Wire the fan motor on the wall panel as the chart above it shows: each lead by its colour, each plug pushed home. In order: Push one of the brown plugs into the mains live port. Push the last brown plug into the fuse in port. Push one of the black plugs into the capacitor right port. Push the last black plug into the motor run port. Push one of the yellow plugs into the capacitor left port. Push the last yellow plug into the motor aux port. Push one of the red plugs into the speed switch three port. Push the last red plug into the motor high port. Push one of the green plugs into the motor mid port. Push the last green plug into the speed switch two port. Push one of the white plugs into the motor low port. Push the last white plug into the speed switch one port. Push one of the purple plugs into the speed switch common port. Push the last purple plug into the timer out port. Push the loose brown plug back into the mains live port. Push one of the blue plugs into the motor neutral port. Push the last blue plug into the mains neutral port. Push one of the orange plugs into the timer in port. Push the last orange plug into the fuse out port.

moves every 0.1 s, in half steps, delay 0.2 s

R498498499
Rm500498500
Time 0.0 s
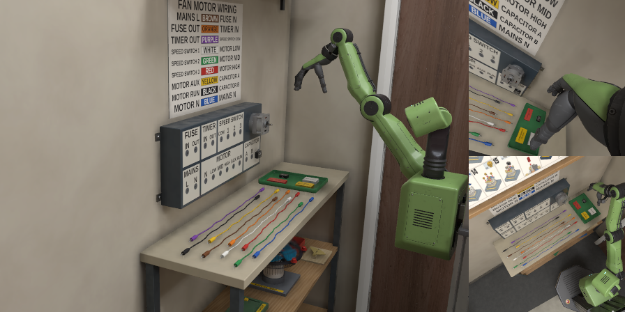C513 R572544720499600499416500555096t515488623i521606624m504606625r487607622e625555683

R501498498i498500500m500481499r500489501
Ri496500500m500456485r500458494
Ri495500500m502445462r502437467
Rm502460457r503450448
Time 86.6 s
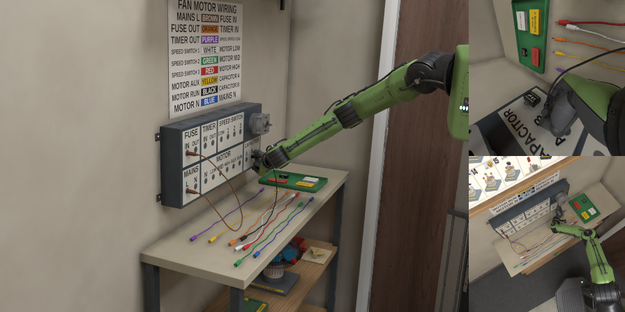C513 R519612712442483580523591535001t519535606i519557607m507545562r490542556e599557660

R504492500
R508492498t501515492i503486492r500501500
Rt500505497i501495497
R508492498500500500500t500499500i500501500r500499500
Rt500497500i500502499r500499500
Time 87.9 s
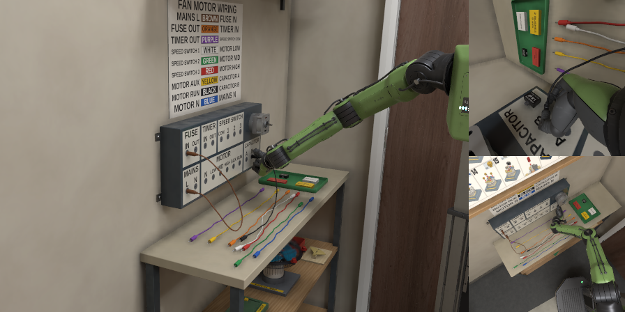C513 R520612712442483580523591536008t518530606i518563607m507544567r490541560e599556661

R553500450503502502500m500500502r500500502
R560486450501510517500m500500502r500500501
R561472448497516536500
R554476441489522549500
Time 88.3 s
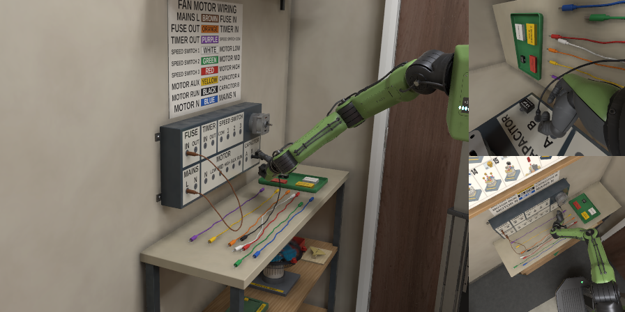C513 R527613703443482581524590536012t517528606i517565607m506544573r490540565e603556663

R545486433480524556500
R534500432472524558500
R524508433468522558500
R510514433466520557500
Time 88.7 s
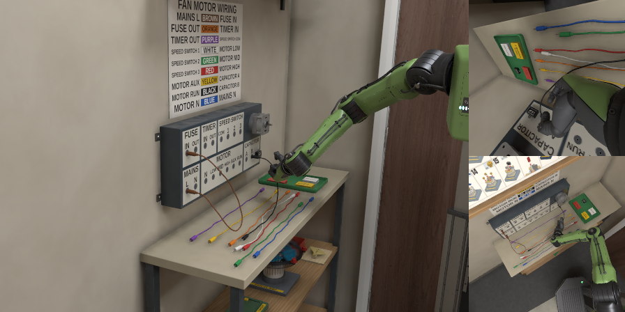C513 R540610689466474591493597525011t517528606i517565607m506543574r490540566e605554665

R501518433463520555500
R495522431462520552500
R489524433460520551500
R485526432458520550500
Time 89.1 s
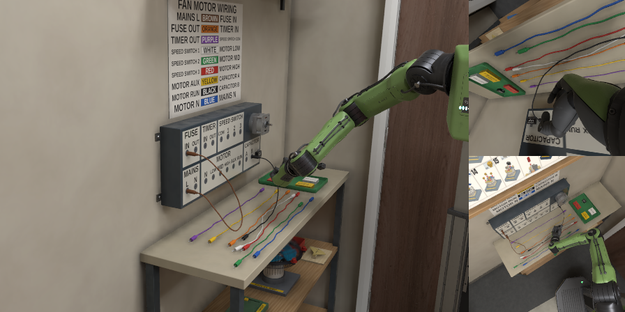C513 R542613677486488598461592506011t517528606i517565607m506543574r490540566e605556664

R483526431457522549500
R481526430456522546500
R481526430456522546500
R479526429454522545500
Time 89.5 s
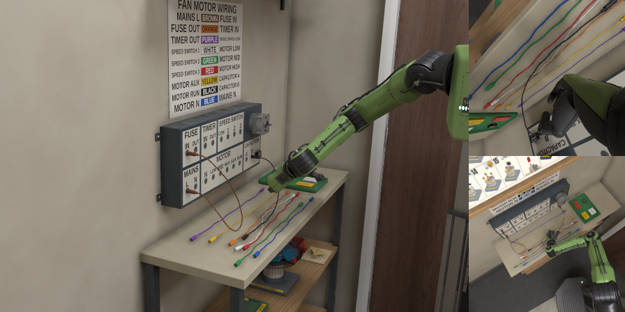C513 R540619663501516599429570490011t517528606i517565607m506543574r490540566e605561661

R479526429453522544500
R479524429451522543500
R478524431450524540500
R480524432450524537500
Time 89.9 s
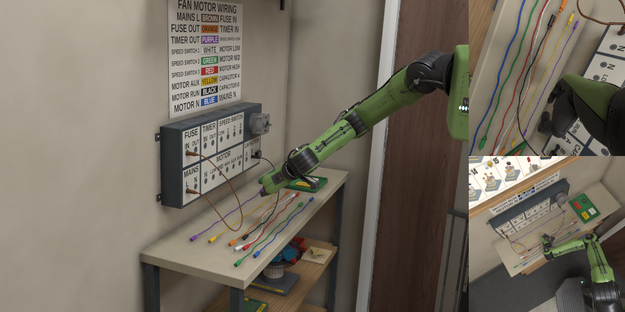C513 R535624649506550587409538485011t517528606i517565607m506543574r490540566e605565658

R480524432448524536500
R479522434445524533500
R478522435444526532500
R477522437443526529500
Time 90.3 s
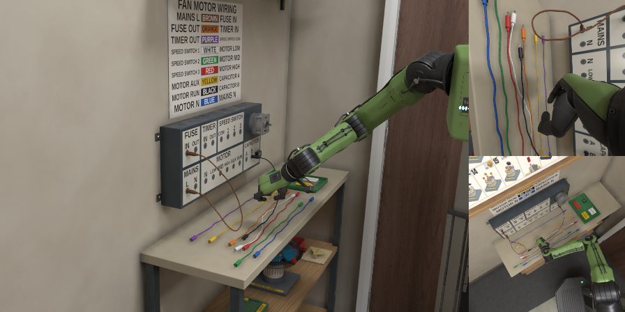C513 R530629635501579561400506494011t517528606i517565607m506543574r490540566e605568656

R475520441442526526500
R475520445442526523500
R473520451442528523500
R469522458441528521500
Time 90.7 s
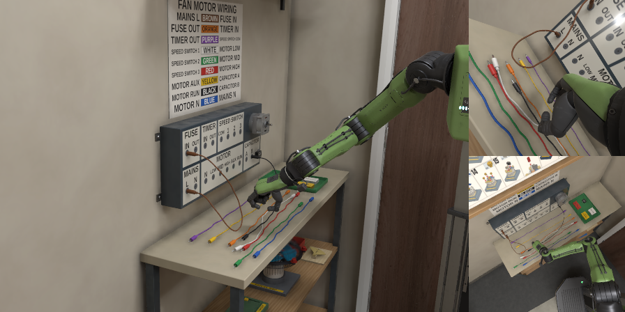C513 R523633620489597519403485519011t517528606i517565607m506543574r490540566e607571654

R467524462440528518500
R466526468441528516500
R465530472446526512500
R479542480462520505500
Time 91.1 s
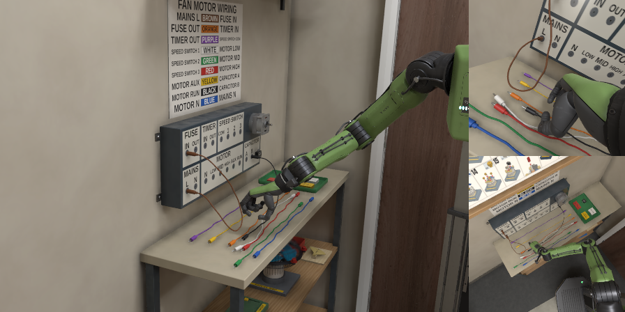C513 R514637610475595480412487545011t517528606i517565607m506543574r490540566e607575650

R493548489481512500500
R501534494494506499500
R506516494
hold
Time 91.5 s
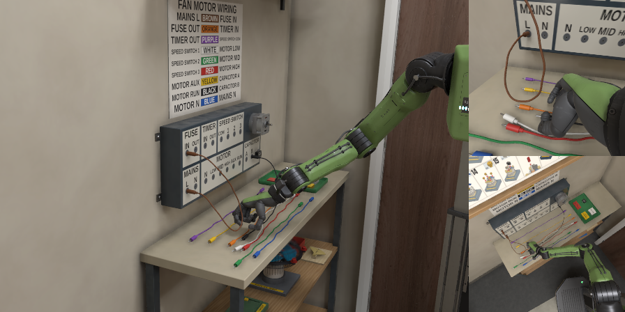C513 R509644607469587462419496558011t517528606i517565607m506543574r490540566e607580644

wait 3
R509506493
R511510493
R512510491500500500500
hold
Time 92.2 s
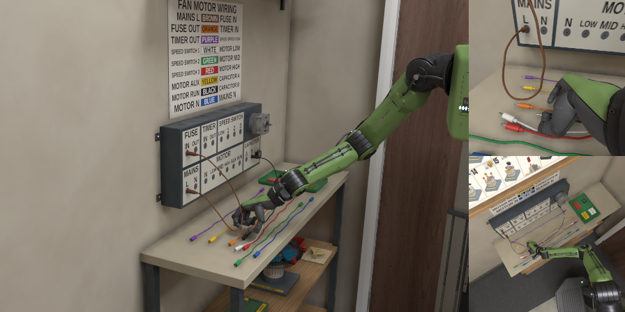C513 R509645607469587462419497558011t517528606i517565607m506543574r490540566e607580643

R509506493
hold
hold
R511506504501490505500
R516510512502482508500
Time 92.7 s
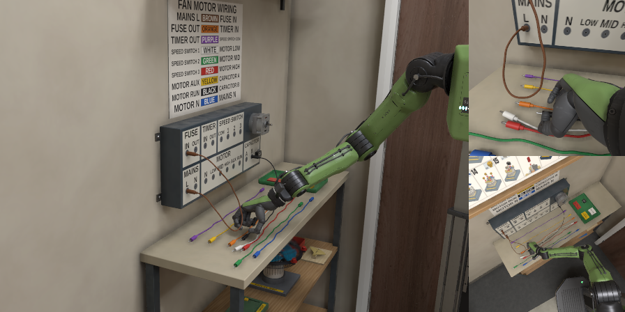C513 R509646606469587461419497558011t517528606i517565607m506543574r490540566e607581643

R514522511501486505500
R512534503500496500500
R509538496
R509534493
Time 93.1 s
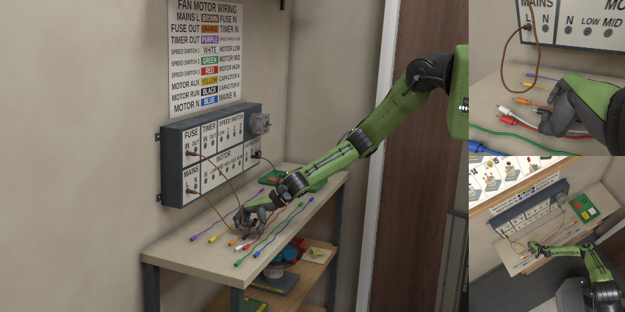C513 R510648609470586459414494551011t517528606i517565607m506543574r490540566e608579645

R509522493
Rt500503501i500497501
R508516495501502498500t500503501i500501501
hold
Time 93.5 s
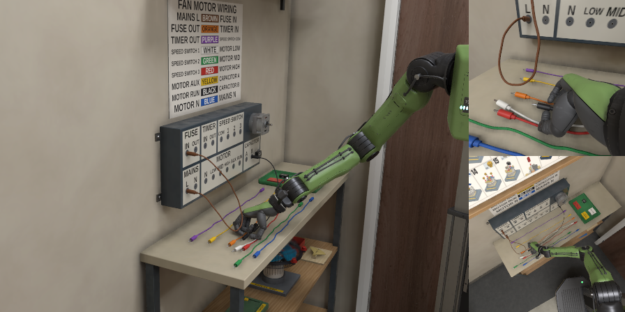C513 R511652609471586459414495551010t518530605i518566607m506543574r490540566e608582642

Rt500503501
hold
Rt499502501i499501501
Rt499498500i499499500
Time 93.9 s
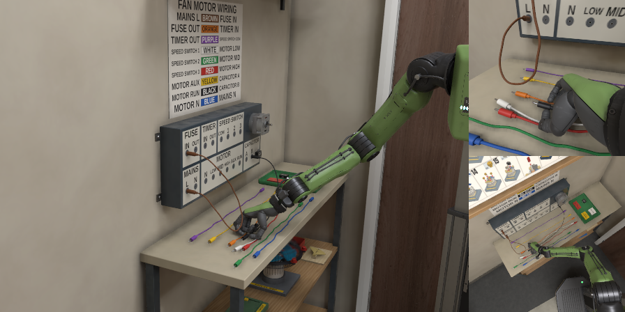C513 R511652609471586459414495551008t518532606i518567607m506544574r490540566e609582642

Rt499501499i500497500m500500498r500500499
Rt500505498i501494499m500500497r500500497
Rt500507498i501493498m500500497
Ri501493498m500500497r500500497
Rt500506498m500500497r500500497
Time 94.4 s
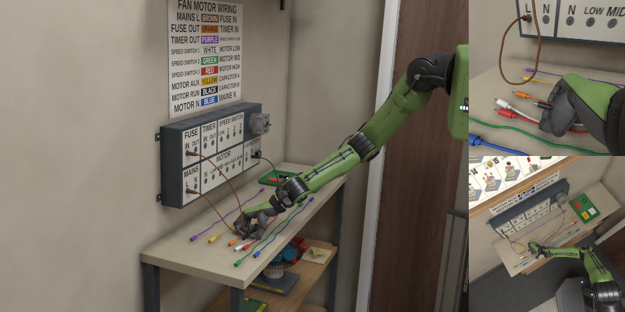C513 R511652609471586459414495551007t518532605i518565606m506544573r490540565e609582642

Rt500506499i500497500m500500497
Ri500497500m500500497r500500497
R500508500t499506498m500500497
R501488498502500501500i500496500m500500497r500501497
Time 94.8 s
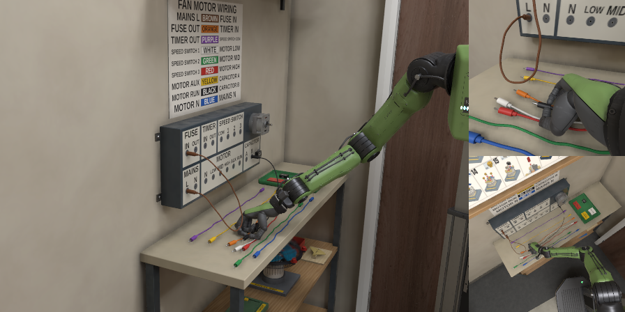C513 R511653608471587459414496551000t519536604i519559604m506544569r490540561e609582642

R503462499502500504500t499507498m500500497
R504442498501498505500i501495498m500501498r500501498
R509438496503496507500t500507497i501494497m500501498r500501499
R513462494r500501499
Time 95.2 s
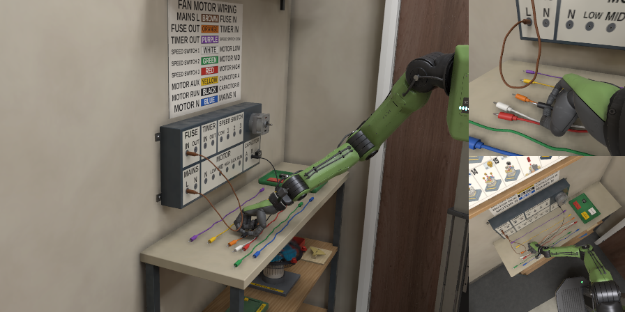C513 R510649609470587460414494551000t518537605i518560606m506544565r490541557e608580645

R510490495501498503500m500501499r500502499
hold
hold
hold
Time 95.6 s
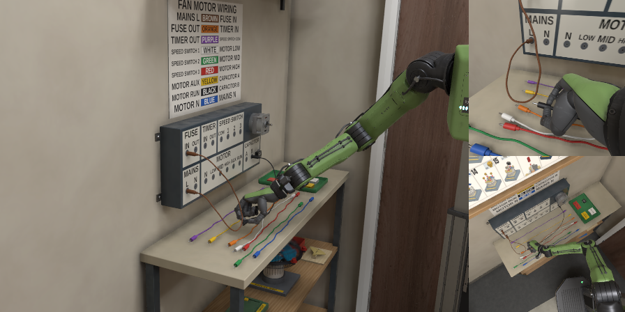C513 R510640609469586460413491549000t518538605i518560607m506545563r490542556e607574651

hold
R514502497
R513502498
hold
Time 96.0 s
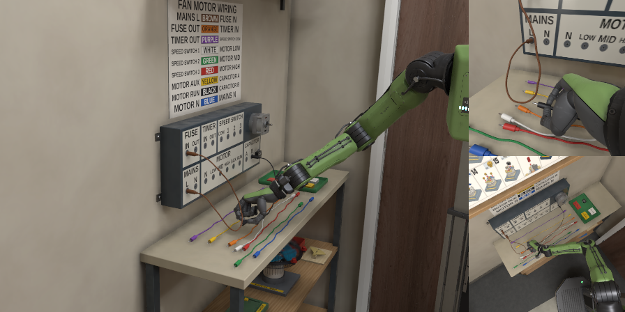C513 R510640609469586460413491549000t518538605i518560607m506545562r490543556e607574651

hold
R511504497
hold
hold
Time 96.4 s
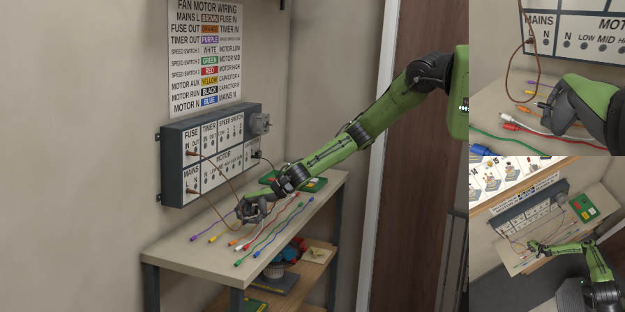C513 R510639609469586460413491549000t518538605i518560607m506545562r490543556e607574651

R511502497504504498500
R515498498510512495500
R522492499517520491500
R528486500520526486500
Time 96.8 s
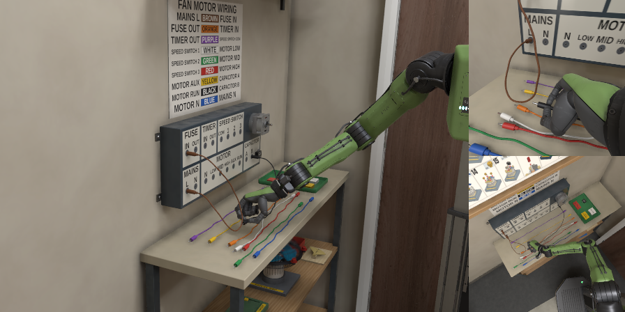C513 R511639610469587462414492551000t518538605i518560607m506545562r490543556e607574651

R535478504521534485500
R536468510518540485500
R534452530517546491500
R528440554519550500500
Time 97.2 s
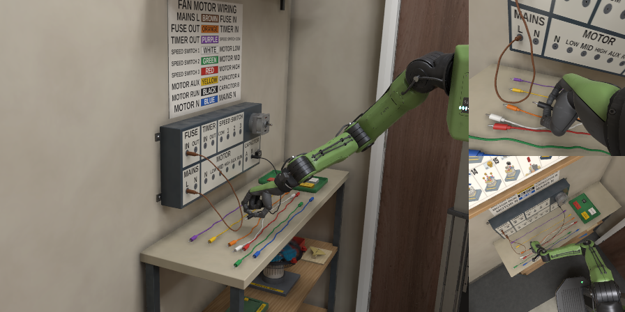C513 R517633613473595483429492570000t518538605i518560607m506545562r490543556e606575649

R526434574519552507500
R523434582521550512500
R521436590522550518500
R519442593524550522500
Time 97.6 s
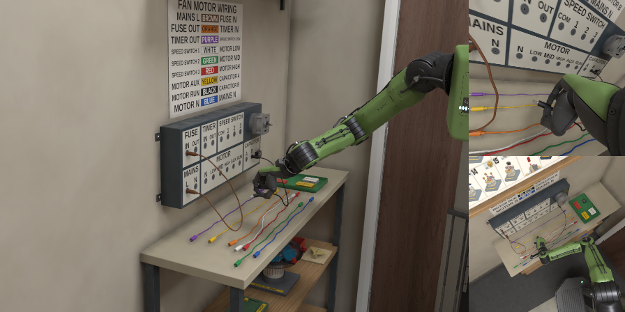C513 R522620627468595504455482587000t518538605i518560607m506545562r490543556e603570652

R516452598524548522500
R512462605524550522500
R508476610523550521500
R511494614521552520500
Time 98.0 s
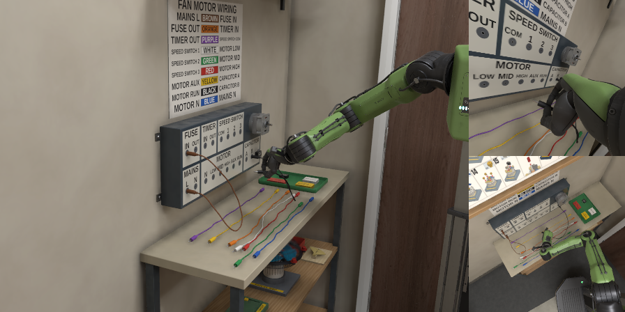C513 R526608649461586531491462592000t518538605i518560607m506545562r490543556e599560658

R508522607510554515500
R504548591498554511500
R485546568491540507500
R462524547489518503500
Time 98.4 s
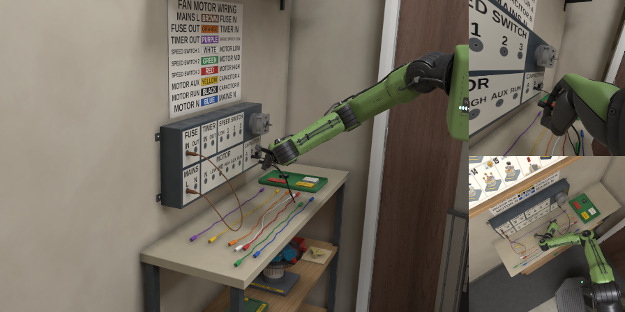C513 R527611675470578555536455582000t518538605i518560607m506545562r490543556e596562655

R453506532489502503500
R460498525491496504500
R475496515
R492496505497498501500
